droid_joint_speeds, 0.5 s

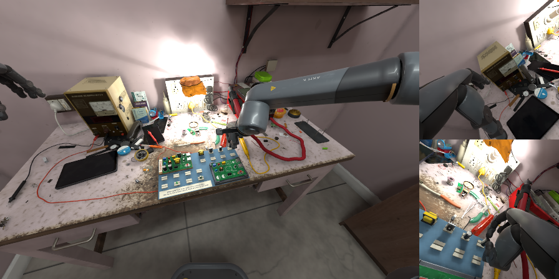R joints 116 65 -113 111 -105 48 -106, 545 -90 57, 1 0 -100, 100 8 1, 0, tips 17 34 108, 25 56 109, 6 44 64, -13 42 57. L joints -15 93 49 109 87 -88 28, 468 500 283, -1 0 -100, -98 -20 1, 96, tips 17 13 122, 29 -106 123, 6 -107 125, -18 -107 121. Torso joints 464. Base. Head 0 43. Camera 133 0 464, 73 0 -68, 0 -100 0

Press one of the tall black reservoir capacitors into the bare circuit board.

[0.23, 0.09, 0.05, 0.51, -0.05, 0.24, 0.40, 1.00, 0.000, 0.000, 0.000, 0.000, 0.000, 0.000, 0.000, 0.000, 0.000, 0.000, 0.000, 0.000, 0.00, 0.00, -0.01, 0.00, 0.00, 0.00, 0.00, 0.00, 0.000, 0.000, 0.000, 0.000, 0.000, 0.000, 0.000, 0.000, 0.000, 0.000, 0.000, 0.000, 0.000, 0.000, 0.000, 0.000, 0.00, 0.00]
